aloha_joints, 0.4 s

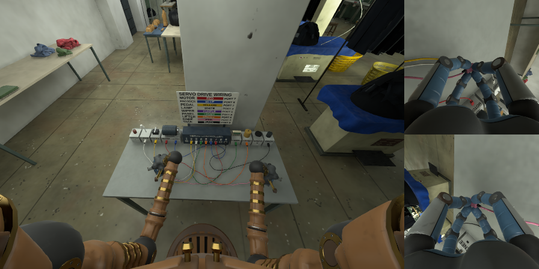R joints 24 -11 -13 110 -39 -82 -70, 491 -473 73, 15 -63 -77, 57 68 -45, 12, tips 0 -14 174, 17 -5 176, -5 17 176, -12 0 173. L joints -7 -3 -4 104 -41 -96 -54, 554 326 84, 18 62 -76, -55 71 45, 12, tips 0 15 174, 19 4 176, -4 -17 175, -11 0 172. Torso joints 533. Base. Head 0 50. Camera 111 0 973, 64 0 -77, 0 -100 0
[-0.129, -0.053, -0.076, 1.817, -0.708, -1.667, -0.948, 0.06, 0.000, 0.015, 0.174, 0.019, 0.004, 0.176, -0.004, -0.017, 0.175, -0.011, 0.000, 0.172, 0.419, -0.195, -0.224, 1.924, -0.673, -1.423, -1.213, 0.06, 0.000, -0.014, 0.174, 0.017, -0.005, 0.176, -0.005, 0.017, 0.176, -0.012, 0.000, 0.173, 0.533, 0.000, 0.000, 0.000, -0.001, 0.872]

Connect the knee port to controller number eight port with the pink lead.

[-0.199, 0.022, -0.145, 1.776, -0.685, -1.586, -1.072, 0.00, 0.000, 0.014, 0.174, 0.011, 0.000, 0.172, 0.000, -0.009, 0.171, -0.009, 0.000, 0.171, 0.398, -0.192, -0.167, 1.958, -0.546, -1.263, -1.484, 0.00, 0.000, -0.014, 0.174, 0.008, 0.000, 0.172, 0.000, 0.008, 0.171, -0.011, 0.000, 0.172, 0.533, 0.000, 0.000, 0.000, 0.000, 0.872]
